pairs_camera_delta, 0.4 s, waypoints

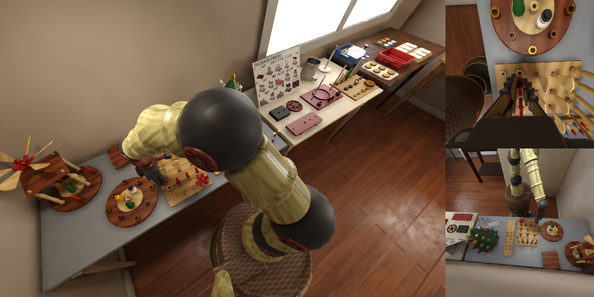R -284 148 756, 0 54 84, -54 -71 45, 12. Base. Camera 1590, 0 -54 -84

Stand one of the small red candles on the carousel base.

position x=-62 y=+1 z=-48 rotation rx=-0.2 ry=+0.2 rz=-0.2 grip=-11 | base forward=+0 left=+0 turn_left=+0.0
